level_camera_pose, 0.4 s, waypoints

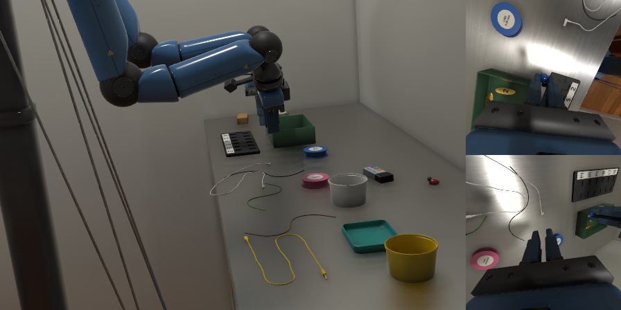R 62 354 1555, 2 88 47, -14 -46 88, 14. L 56 387 1756, 1 97 -23, -98 -4 -21, 14. Base. Camera 473, -3 26 97, 100 10 0
R515589639502588547486454588014 L514597689501597477402496479014 B500500500

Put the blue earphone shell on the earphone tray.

L517597694501600498403500476000
